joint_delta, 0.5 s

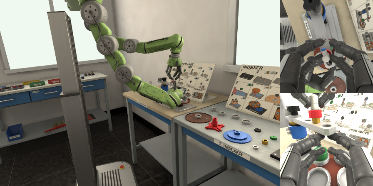R joints 18 17 -3 48 -114 94 123, 567 -95 119, 50 87 -3, 87 -50 0, 3, tips 18 -10 147, 18 9 146, -18 10 147, -18 -10 147. L joints -32 37 26 34 37 -136 -102, 565 -43 205, -1 28 -96, 100 -5 -3, 9, tips 19 13 147, 18 -13 146, -18 -13 147, -18 13 147. Torso joints 833. Base. Camera 63 -1243 455, 20 94 -26, 97 -23 -8

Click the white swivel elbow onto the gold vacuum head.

R500500500499500500500499t500500500i500500500m500500499r500500500 L501511480497486520487499t500500500i500500500m500516494r500485493 B500500500
